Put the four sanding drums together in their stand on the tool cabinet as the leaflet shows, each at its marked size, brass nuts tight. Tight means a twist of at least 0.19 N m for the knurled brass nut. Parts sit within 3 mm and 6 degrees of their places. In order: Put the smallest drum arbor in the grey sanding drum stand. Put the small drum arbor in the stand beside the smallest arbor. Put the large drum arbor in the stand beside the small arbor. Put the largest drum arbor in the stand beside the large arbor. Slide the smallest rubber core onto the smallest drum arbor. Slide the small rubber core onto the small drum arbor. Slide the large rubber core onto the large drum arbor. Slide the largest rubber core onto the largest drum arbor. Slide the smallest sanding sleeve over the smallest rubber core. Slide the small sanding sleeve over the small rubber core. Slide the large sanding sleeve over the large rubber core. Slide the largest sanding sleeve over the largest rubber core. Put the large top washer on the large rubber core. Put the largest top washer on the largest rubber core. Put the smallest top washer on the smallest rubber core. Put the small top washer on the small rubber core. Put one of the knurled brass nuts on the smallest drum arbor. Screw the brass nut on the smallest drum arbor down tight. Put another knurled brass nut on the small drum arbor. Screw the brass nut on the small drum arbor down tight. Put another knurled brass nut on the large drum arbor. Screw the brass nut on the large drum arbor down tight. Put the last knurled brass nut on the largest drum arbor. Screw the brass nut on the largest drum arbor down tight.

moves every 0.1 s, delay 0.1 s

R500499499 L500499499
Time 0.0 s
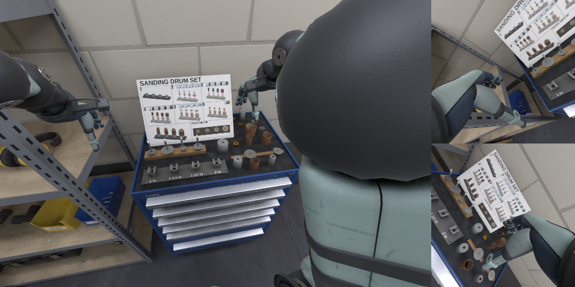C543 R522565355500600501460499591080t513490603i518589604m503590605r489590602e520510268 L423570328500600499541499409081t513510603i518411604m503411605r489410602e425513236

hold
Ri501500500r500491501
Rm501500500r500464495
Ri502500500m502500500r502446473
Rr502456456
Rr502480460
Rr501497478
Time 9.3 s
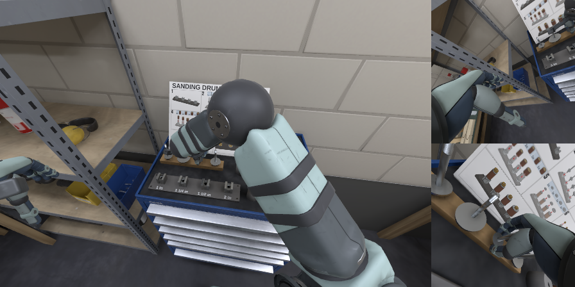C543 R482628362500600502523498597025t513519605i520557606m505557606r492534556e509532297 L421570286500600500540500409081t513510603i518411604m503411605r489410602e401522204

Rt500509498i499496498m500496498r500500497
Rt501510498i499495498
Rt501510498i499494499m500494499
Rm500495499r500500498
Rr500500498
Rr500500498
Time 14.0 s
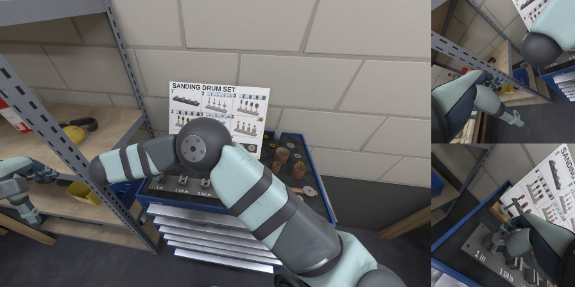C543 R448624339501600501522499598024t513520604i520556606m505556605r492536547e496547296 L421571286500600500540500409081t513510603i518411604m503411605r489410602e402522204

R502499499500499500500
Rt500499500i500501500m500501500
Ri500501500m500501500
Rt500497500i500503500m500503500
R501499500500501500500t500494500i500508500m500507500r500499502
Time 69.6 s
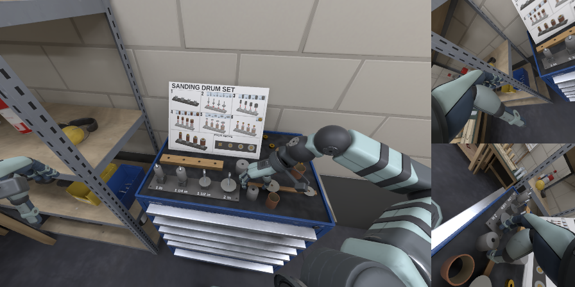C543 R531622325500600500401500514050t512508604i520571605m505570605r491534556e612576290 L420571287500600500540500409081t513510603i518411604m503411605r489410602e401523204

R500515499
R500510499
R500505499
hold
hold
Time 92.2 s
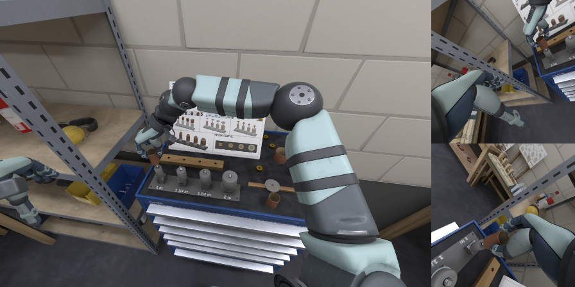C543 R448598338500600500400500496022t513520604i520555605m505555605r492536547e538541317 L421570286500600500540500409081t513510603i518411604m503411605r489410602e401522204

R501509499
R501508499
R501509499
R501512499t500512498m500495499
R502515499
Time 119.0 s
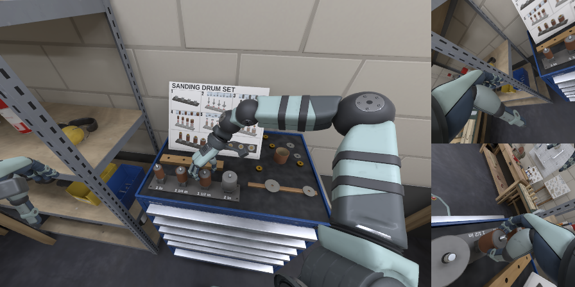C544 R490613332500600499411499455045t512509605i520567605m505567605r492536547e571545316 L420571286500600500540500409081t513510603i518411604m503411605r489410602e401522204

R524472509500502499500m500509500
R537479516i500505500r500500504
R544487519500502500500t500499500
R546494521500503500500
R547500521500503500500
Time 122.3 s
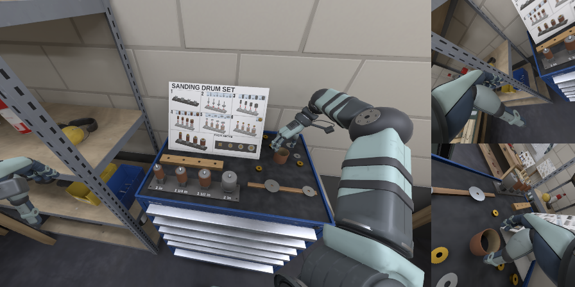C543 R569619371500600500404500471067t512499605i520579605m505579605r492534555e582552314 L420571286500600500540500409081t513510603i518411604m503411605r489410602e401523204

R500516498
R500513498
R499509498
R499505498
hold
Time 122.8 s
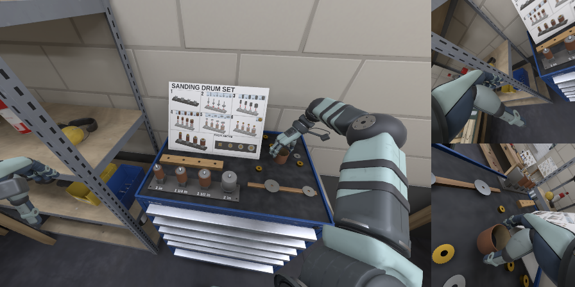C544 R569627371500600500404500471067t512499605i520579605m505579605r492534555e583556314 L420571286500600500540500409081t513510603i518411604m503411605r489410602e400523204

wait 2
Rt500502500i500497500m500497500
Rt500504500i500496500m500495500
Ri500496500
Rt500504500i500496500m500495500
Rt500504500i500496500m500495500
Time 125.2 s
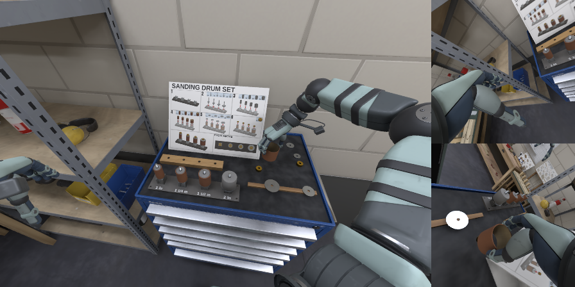C543 R548607356500600500404500471048t513508605i520569605m505568605r492534549e590544304 L420571286500600500540500409081t513510603i518411604m503411605r489410602e401523204

R460475472e507498492
R460476472
R459478471
R459480471r500501499
R461483473
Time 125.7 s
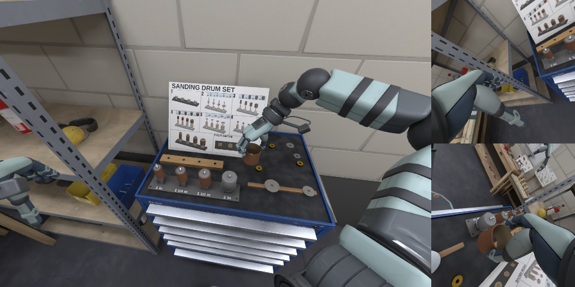C543 R526595341500600500404500471048t513508605i520569605m505568605r492535548e593542299 L420571286500600500540500409081t513510603i518411604m503411605r489410602e401523204

R465487475500500500500
R471494479
R479501485
R489504491
R496503496
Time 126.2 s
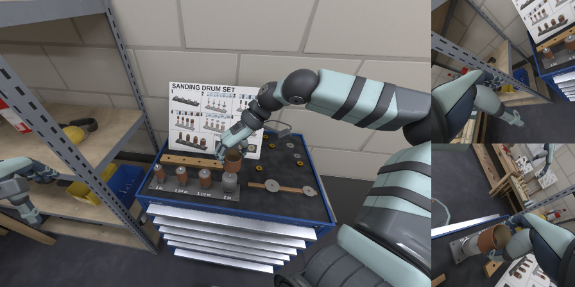C543 R511591330500600500404500471048t513508605i520569605m505568605r492536547e591539300 L420571286500600500540500409081t513510603i518411604m503411605r489410602e401523204

hold
hold
hold
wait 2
R501499499
hold
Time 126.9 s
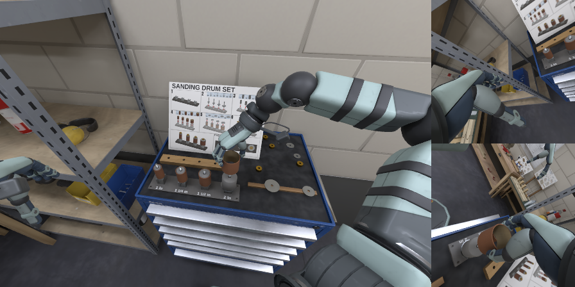C543 R510592329500600500404500471048t513508605i520569605m505568605r492536547e590540300 L420571286500600500540500409081t513510603i518411604m503411605r489410602e401523204

hold
hold
R501508499
R501516500501500501500
R501520500
R501521499500500501500
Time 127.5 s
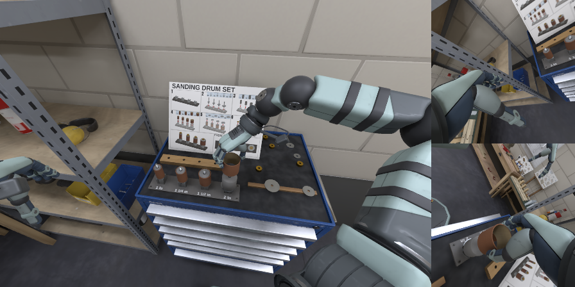C543 R510595330499600500404499471048t513508605i520569605m505568605r492536547e591541301 L420571286500600500540500409081t513510603i518411604m503411605r489410602e401523204

R500517499
R500512499e500508505
R500510498
R500510498
R500513499
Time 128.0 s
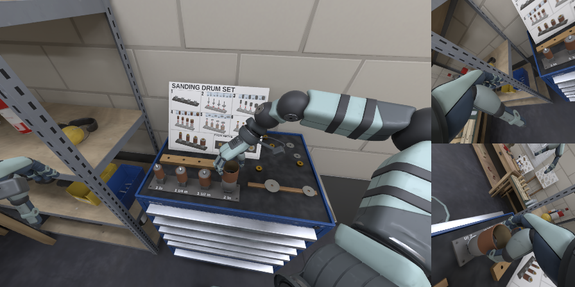C543 R510604330499600500404499471048t513508605i520569605m505568605r492536547e592546303 L420571286500600500540500409081t513510603i518411604m503411605r489410602e401523204

R500517499
R500519499
R500520499
R500517498
R500512498
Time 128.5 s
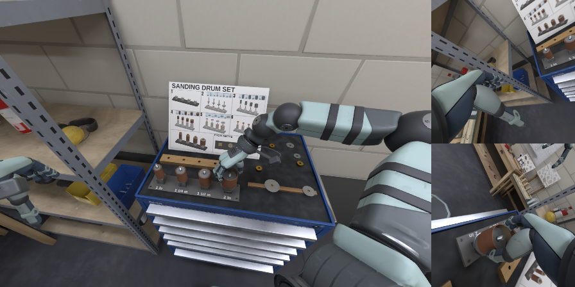C543 R510614330499600500404499471048t513508605i520569605m505568605r492536547e592549305 L420571286500600500540500409081t513510603i518411604m503411605r489410602e401523204

R500505499
hold
hold
hold
Rt500508500i500496500m500496500
R500499499t500503500i500499500m500499500
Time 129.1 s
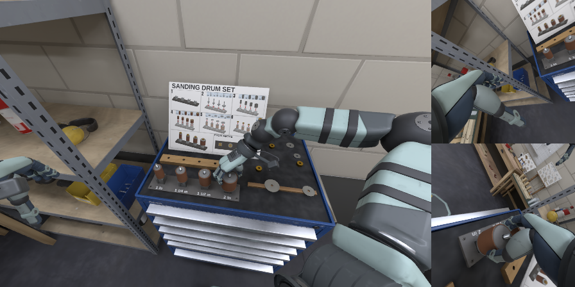C543 R510617330498600500404499471048t513507605i520569605m505568606r492536547e591550306 L420571286500600500540500409081t513510603i518411604m503411605r489410602e401523204

Rt500499500i500501500m500501500
hold
Rt500499500i500501500m500501500
R500498499i500501500m500501500
R501490499500503500500t500497500i500503500m500503500
R501481499500507500500t500493500i500507500m500508500r500499502
R505473498500511500500t500494500r500499504
R512469498500514500500t500497500r500499505
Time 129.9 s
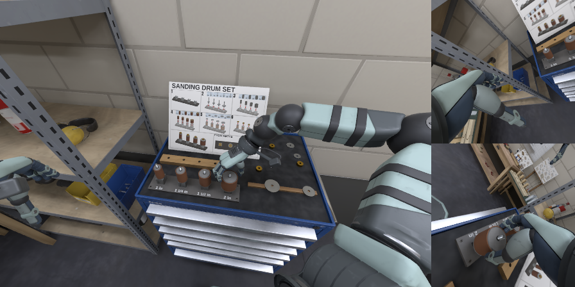C544 R511611330498600500402498478061t513501605i521575606m505575606r492535548e593549304 L420571286500600500540500409081t513510603i518411604m503411605r489410602e401522204

R523475498500516500500r500499505
R533485498500518499500t500501500r500499504e528524481
R538494498500518499500i499501500r500499503e526536484
R538500499500518499500r500500502e524540485
R536504499500518499500e518540487
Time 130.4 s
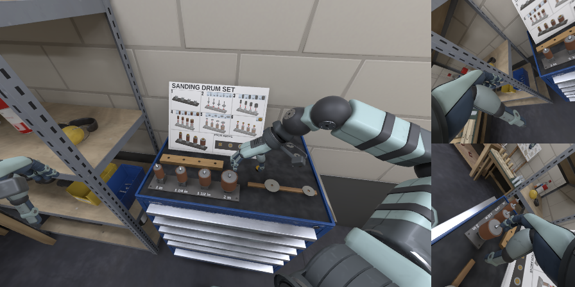C543 R526602330498600501401498511065t513500605i520578605m505578605r492534555e606558294 L420570287500600500540500409081t513510603i518411604m503411605r489410602e400523204

R535506498500518499500
R535508498499519499500
R533508498500518499500
R528508498500516499500e508521483
R524507498500514499500e509507480
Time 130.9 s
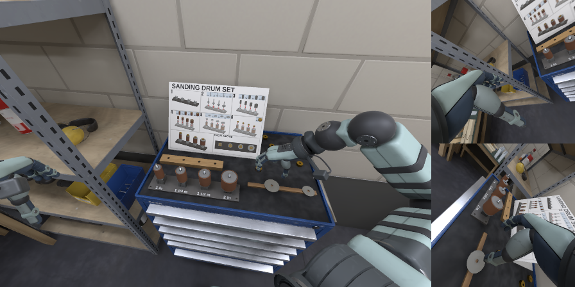C543 R545606330498600501410498544065t513500605i520578605m505578605r492534555e614580286 L420571287500600500540500409081t513510603i518411604m503411605r489410602e400523205

R524507498500513499500e509503478
R527508498500514499500e508506476
R530510498500517499500e508506471
R533512498500518499500e507507469
R534514498500518500500e506504467
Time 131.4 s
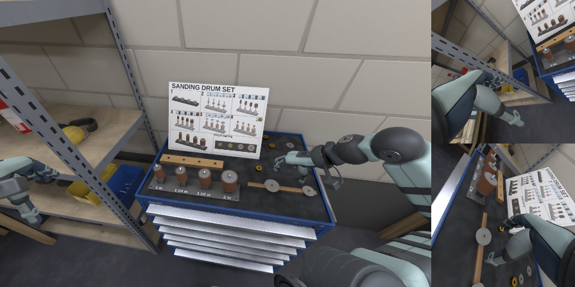C543 R560612330499600500426499568065t513500605i520578605m505578605r492534555e618584273 L420571287500600500540500409081t513510603i518411604m503411605r489410602e400523205

R534516498500519500500e505501465
R534518498500518499500e503498466
R533520498500517499500e502493467
R530521498500515499500e501489470
R522519498501512499500e500490478
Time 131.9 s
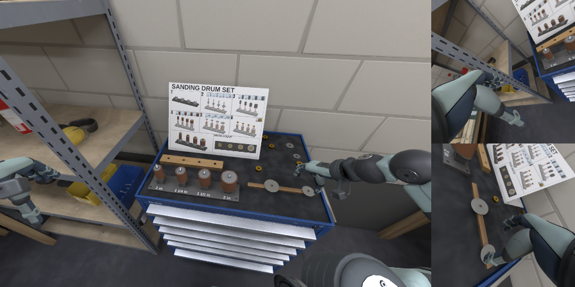C543 R580623330500600500455500590065t512500605i520578605m505578605r492534555e621583251 L420571287500600500540500409081t513510603i518411604m503411605r489410602e400523205

R513516499501508500500
R506509498500504500500
R501502499
hold
hold
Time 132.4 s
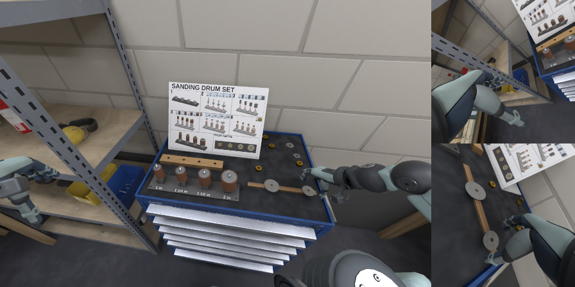C543 R584628330500600500463500593065t512500605i520578605m505578605r492534555e621582248 L420571287500600500540500409081t513510603i518411604m503411605r489410602e400523205

hold
hold
hold
R499499498
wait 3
R499506499501500500500t500503500i500497500m500497500
R499513500t500504500i500496500m500495500
R499513500502500500500t500504500i500496500
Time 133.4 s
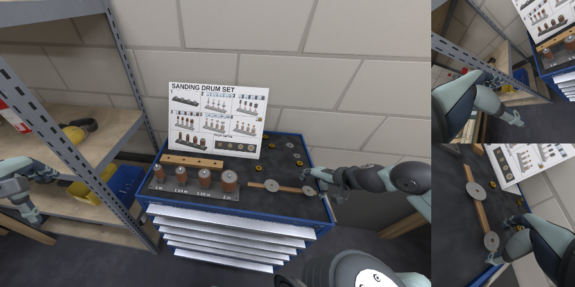C543 R584630330500600501462499593062t513502605i520577605m505577605r492534555e621583247 L420571287500600500540500409081t513510603i518411604m503411605r489410602e400523205

R499510499t500502500i500499500m500499500
R500505498t500506500i500497500m500497499r500500499
Rt500502500i500498500m500499500r500500501
Rt500503500m500497500r500500499
Rt500499500m500501500r500500501
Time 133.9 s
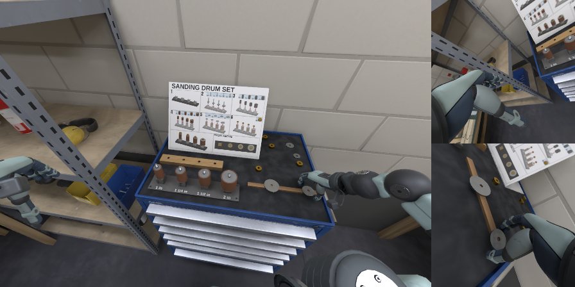C543 R584634330500600502463498593052t513507605i519573605m505572605r492534555e620584246 L420571287500600500540500409081t513510603i518411604m503411605r489410602e400523205

Rt500501500i500499500m500499500
Rt500504500i500495500m500495500
Rm500495500
Rt500504500i500496500m500495500
Rt500504500i500495500m500495500
Rt500504500i500495500m500495500
Rt500504500i500495500m500495500
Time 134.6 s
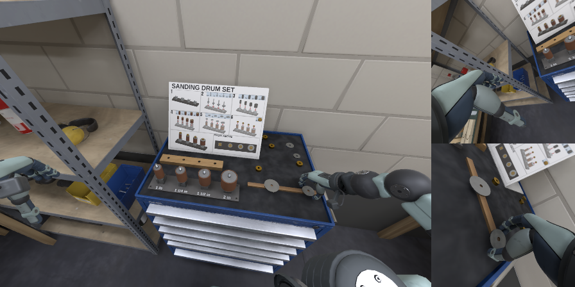C543 R584634330500600502463498593042t513512605i519567605m505566605r492534556e620584246 L420571287500600500540500409081t513510603i518411604m503411605r489410602e400523205

Rt500499500i500495500m501500500
Rt500502500i500499500m500499500r500500499
Rt500507499i500498499m500497499r500500498
R499498499t500509499r500500497
R498491499500499501500t500507499
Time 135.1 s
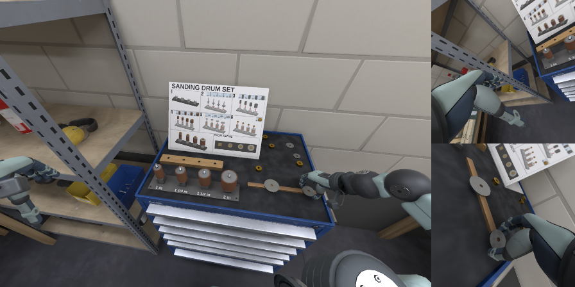C543 R584634330500600502463498593038t513512605i520563605m505563605r492534555e620583246 L420571287500600500540500409081t513510603i518411604m503411605r489410602e400523205

R496483499500497501500t501507499i500496500m500496499r500500498
R487478499500494500500r500500498
R476475500500492500500r500500498
R466475501500490500500
R459475501500489500500t500507499r500501498
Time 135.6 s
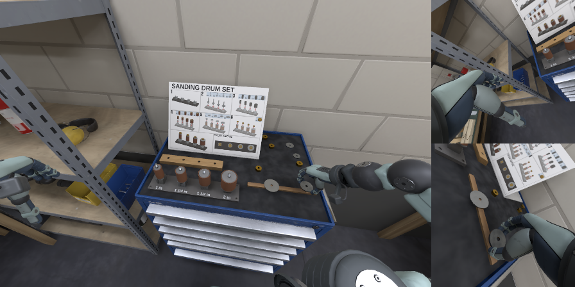C543 R576624331499600502453498588037t513514604i520563605m505563605r492534551e621581253 L420571287500600500540500409081t513510603i518411604m503411605r489410602e400523205

R454476502500487500500
R452479501500486500500
R451480501500485500500
R451481501500485500500
R450482501500485500500
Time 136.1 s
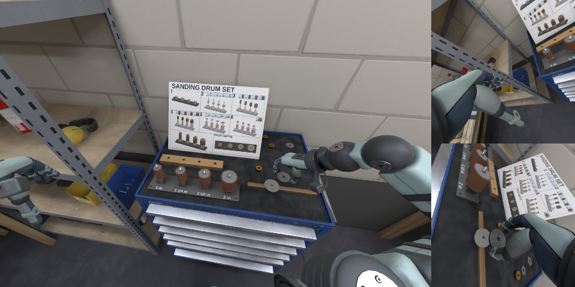C543 R553613331499600502434498575037t513514604i520563605m505563605r492535550e619577272 L420571287500600500540500409081t513510603i518411604m503411605r489410602e400523205

R450484501500484500500r500501499
R449485501500484501500
R449485501500485501500
R449486501500485500500t500508499
R449488501500485500500r500500499e466482536
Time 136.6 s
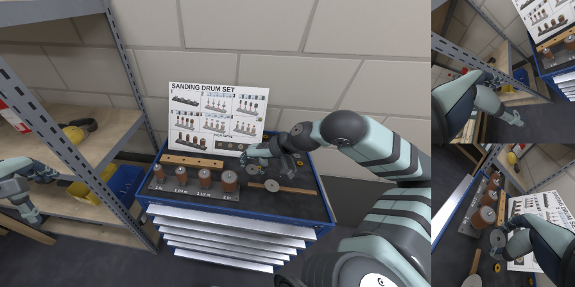C543 R523603332498600501413498550037t513514604i520563605m505563605r492536549e602570302 L420571287500600500540500409081t513510603i518411604m503411605r489410602e400523204

R448489501500486501500i499496499e466477529
R450490501501488501500
R456494500501489500500t500509499m500496499
R462498500500491500500
R472503500500494501500r500500499
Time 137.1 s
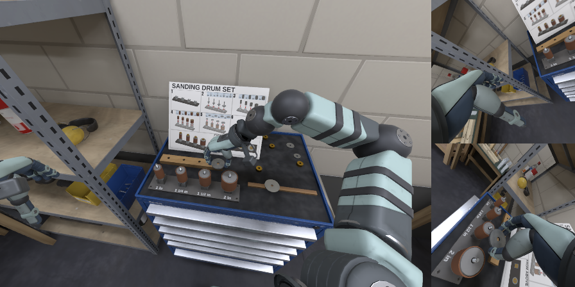C543 R496599332499600501404499528036t513514604i520563605m505563605r492536548e583560316 L420571286500600500540500409081t513510603i518411604m503411605r489410602e401523204

R481506500500496501500i500495500
R491505499
hold
hold
hold
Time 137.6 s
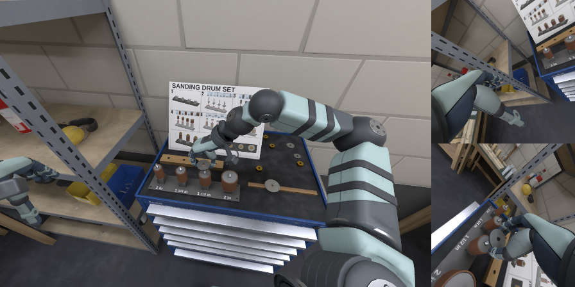C543 R489601332498600500403498523036t513514604i520563606m505563605r492536547e579560318 L420571286500600500540500409081t513510603i518411604m503411605r489410602e401523204

hold
hold
R501500499
R502500499
hold
hold
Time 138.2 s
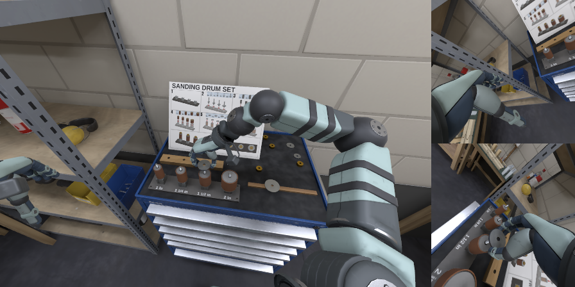C543 R489601332498600500403498523036t513514604i520563606m505563605r492536547e579560318 L420571286500600500540500409081t513510603i518411604m503411605r489410602e401523204

R500499499
hold
R500502499
R500508499
R500511499
R500509499
R500509498t502509499i499495499
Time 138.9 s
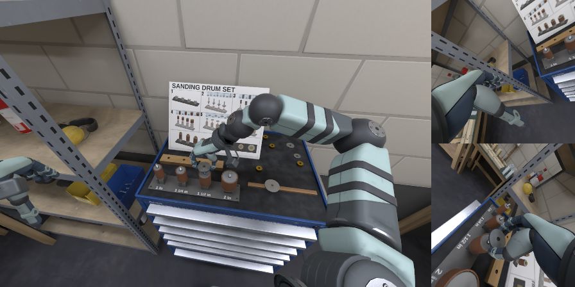C543 R489605333498600500403498523036t513514604i520563606m505563605r492536547e580562318 L420571286500600500540500409081t513510603i518411604m503411605r489410602e401523204

R500512498
R500512499
R500511499
R501507499
hold
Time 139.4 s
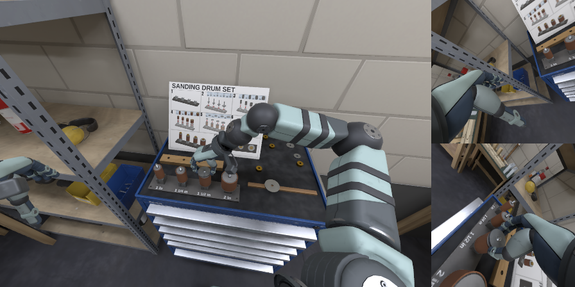C543 R489611332498600500403498523036t514514605i520563606m505562605r492536547e580564318 L420571286500600500540500409081t513510603i518411604m503411605r489410602e401523204

R500500499
Rt499509499
R500500499499499500500
hold
R501500499500500500500
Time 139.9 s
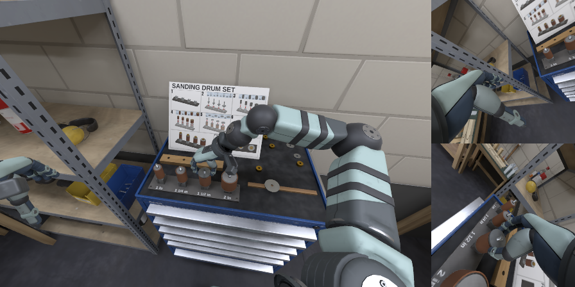C543 R489611333498600500403498522036t513514605i520563605m505562605r492536547e580565319 L420571286500600500540500409081t513510603i518411604m503411605r489410602e401523204

Rt500505500i500498500m500498500
R500498499t501500500i500500501m500499500
Rt500499500i500501500m500501500
Rt500499500
Rt500499500i500501500m500501500
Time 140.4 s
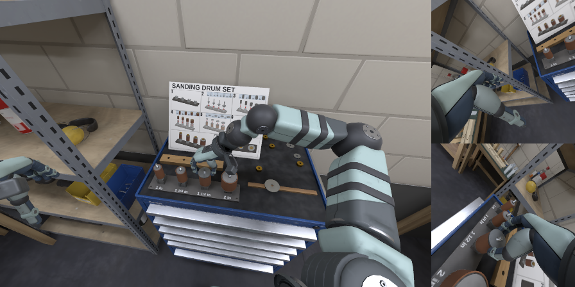C543 R489611333498600500403498523039t513512605i520564606m505563605r492536547e580565318 L420571286500600500540500409081t513510603i518411604m503411605r489410602e401523204

Rt500499500i500502500m500502500
Rt500496500i500505500m500505500
R501498498t500493500i500508500m500509500r500499504
R501494499500502500500t500490500i500510500m500511500r500498505
R501487500500505500500t500490500i500510500m500511500r500498506e498498501
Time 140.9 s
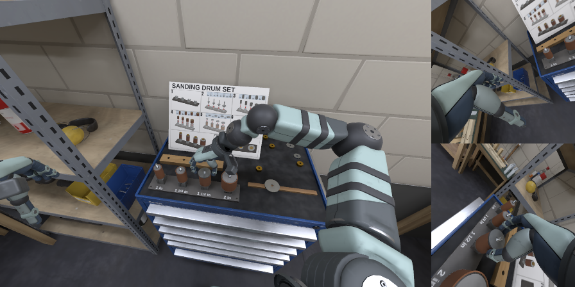C543 R489611332498600500403498523051t513507605i520571606m505570605r492535549e580565318 L420571286500600500540500409081t513510603i518411604m503411605r489410602e401523204

R508481502500508500500t500494500r500499505
R519478506500511500500
R529482507501515499500
R537492505500517499500r500500501
R541500503500518499500
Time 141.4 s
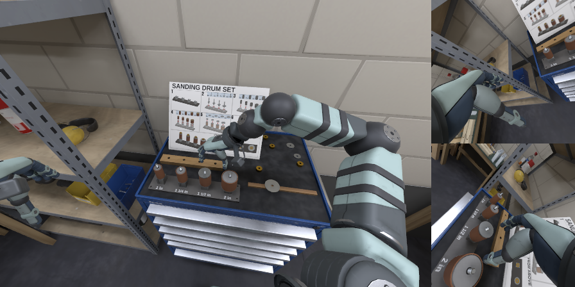C543 R499602335499600500410498543067t513499605i520579606m505579605r492534555e585562315 L420571286500600500540500409081t513510603i518411604m503411605r489410602e401523204

R541506502500518499500e528502479
R540511500500518499500e527502477
R539513499500519500500
R541516498500518499500
R545520497500515499500
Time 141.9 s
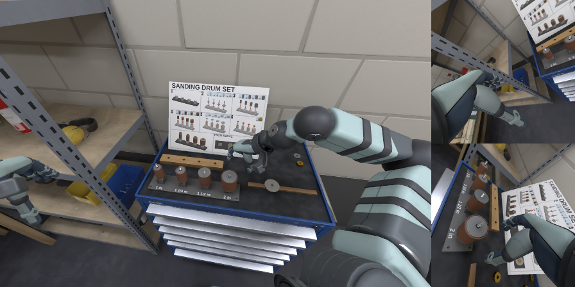C543 R523608337499600500433499574067t513499605i520579606m505579605r492534555e603566301 L420570286500600500540500409081t513510603i518411604m503411605r489410602e401522204

R546524497500510499500
R545526496
R541526496500501500500
R535525496
R526522496
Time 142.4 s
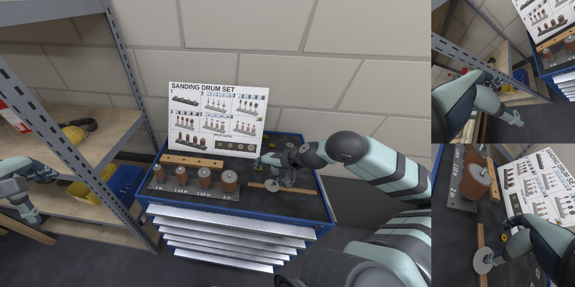C543 R546622336499600500440499580067t513499605i520579606m505579605r492534555e616580281 L420570287500600500540500409081t513510603i518411604m503411605r489410602e400523205

R518518496e507508478
R510512497e503502488
R504505498
hold
R499499499
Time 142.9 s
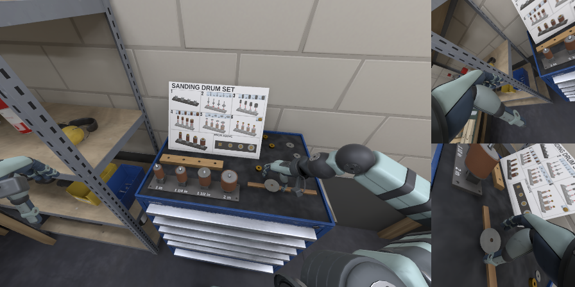C543 R552628336499600500440499580067t513499605i520579606m505579605r492534555e618582274 L420570287500600500540500409081t513510603i518411604m503411605r489410602e400523205

hold
R499503498
R498508498501500500500
R498511498
R499511498501500500500
R499507498
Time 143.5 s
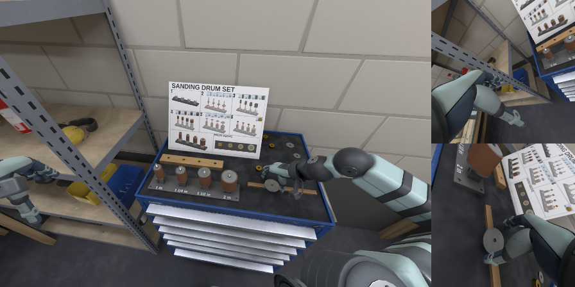C543 R551631335499600501440499580067t513499605i520579606m505579605r492534555e618583273 L420570287500600500540500409081t513510603i518411604m503411605r489410602e400522205

R499503498501500501500
hold
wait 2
R500499499t500502500i500499500m500497500
Rt500504500i500498500m500495500
Rm500495500
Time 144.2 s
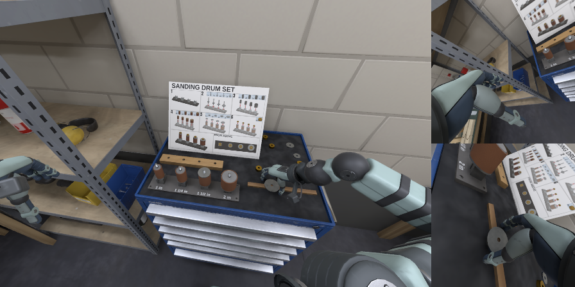C543 R551634335498600502440497580066t513500605i520579606m505579605r492534555e619583272 L420570287500600500540500409081t513510603i518411604m503411605r489410602e400522205

Rt500503500i500498500m500495500
Rt499503500i500498500m500495500
Rt499503500i500498500m500495500
Rt500503500i500498500m500495500
Rt500503500i500498500m500495500
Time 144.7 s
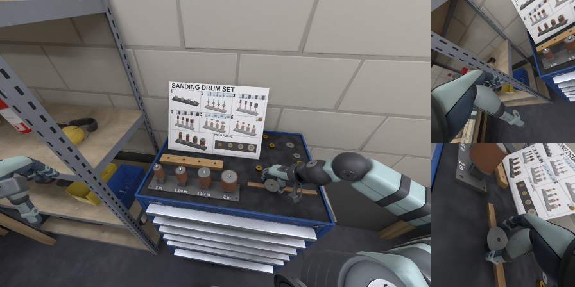C543 R551633335498600502440497580055t512505605i520575606m505570605r492534555e619583272 L420570287500600500540500409081t513510603i518411604m503411605r489410602e400522205

Rt500498500m500500499
Ri500498500m500501500
Ri500498500
Ri500498499
Rt500498500i500497500
Ri500497500
Ri500495500
Rt500498500
Ri500496500
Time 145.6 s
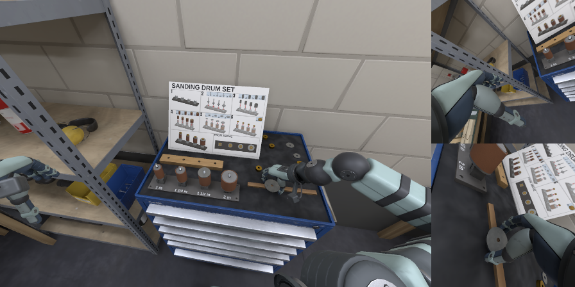C543 R551633335498600502440497580054t512502605i520568606m505570605r492534555e619583272 L420570287500600500540500409081t513510603i518411604m503411605r489410602e400522205

Ri500495500
Rt500498500i500495500
Ri500495500
Rt501503500i500499499m500498499
Rt501508500i500498499m500496499r500500498
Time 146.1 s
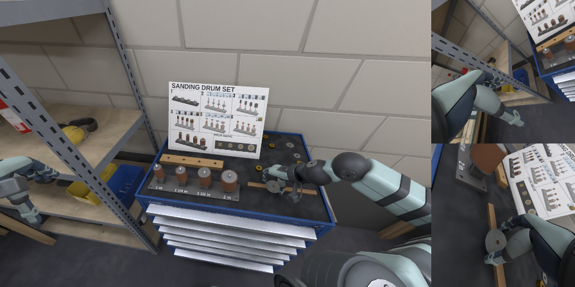C543 R551633335498600502440497580055t512499605i520563606m505570605r492534555e619583272 L420570287500600500540500409081t513510603i518411604m503411605r489410602e400522205

R499495499500499500500t501509500i500498499m500496499
R498487499500497500500i500495500m500496500r500500497
R492478498500494500500t500507500i499493499m500497500
R484472497500490500500i499491499m500496500r500500498
R476468496500487500500t500508500r500500498
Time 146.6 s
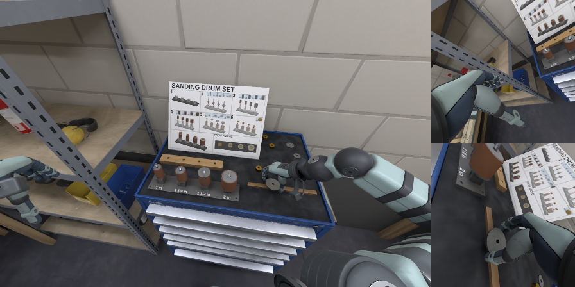C543 R549627335498600502434497575050t512502605i520564605m505565605r492534552e617582276 L420570287500600500540500409081t513510603i518411604m503411605r489410602e400522205

R470466496500484500500r500500498
R465466495500482500500
R464468495500482500500t501510500i499494499r500500498
R463469495500482500500
R461470495500481500500
